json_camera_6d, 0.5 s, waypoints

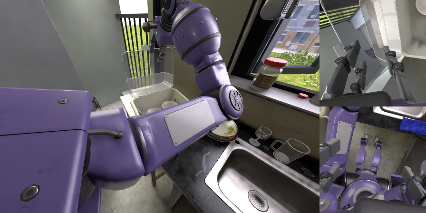R 153 -46 59, 0 77 64, 67 47 -57, 128. L -8 -270 565, -24 21 95, 27 95 -14, 46. Camera 560, 0 -77 -64
{"right": {"position": [0.153, -0.046, 0.059], "rotation": [0.742, -0.426, 0.517, 0.670, 0.474, -0.572], "gripper": 0.128}, "left": {"position": [-0.008, -0.270, 0.565], "rotation": [0.932, -0.224, 0.285, 0.272, 0.952, -0.141], "gripper": 0.046}}

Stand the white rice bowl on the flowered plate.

{"right": {"position": [0.153, -0.046, 0.059], "rotation": [0.742, -0.427, 0.516, 0.670, 0.475, -0.571], "gripper": 0.128}, "left": {"position": [0.058, -0.096, 0.598], "rotation": [0.981, -0.113, 0.155, 0.161, 0.924, -0.348], "gripper": 0.046}}
